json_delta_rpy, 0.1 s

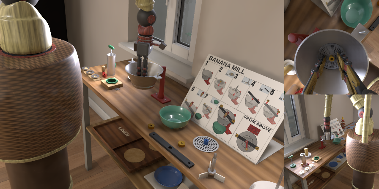R 504 -89 145, 1 1 -100, -86 -51 -1, 40. Base. Camera -289 -886 665, 62 62 -48, 73 -69 5

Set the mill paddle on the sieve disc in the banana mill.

{"arm": {"position": {"x": 0.3, "y": -0.3, "z": 8.1}}}
